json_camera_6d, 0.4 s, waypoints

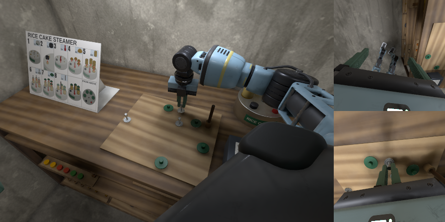R 63 -30 695, 1 71 71, 97 17 -18, 11. L -292 143 204, 0 71 71, 61 -56 56, 110. Base. Head -36 45. Camera 536, 0 -71 -71
{"right": {"position": [0.063, -0.030, 0.695], "rotation": [0.244, -0.688, 0.684, 0.970, 0.169, -0.176], "gripper": 0.011}, "left": {"position": [-0.292, 0.143, 0.204], "rotation": [-0.790, -0.432, 0.435, 0.613, -0.560, 0.558], "gripper": 0.110}, "base": [0.000, 0.000, 0.000], "head": [-0.630, 0.786]}

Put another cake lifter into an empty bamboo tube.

{"right": {"position": [0.179, -0.094, 0.626], "rotation": [0.244, -0.688, 0.684, 0.970, 0.169, -0.175], "gripper": 0.008}, "left": {"position": [-0.292, 0.143, 0.203], "rotation": [-0.790, -0.432, 0.435, 0.613, -0.560, 0.557], "gripper": 0.110}, "base": [0.000, 0.000, 0.000], "head": [-0.629, 0.786]}
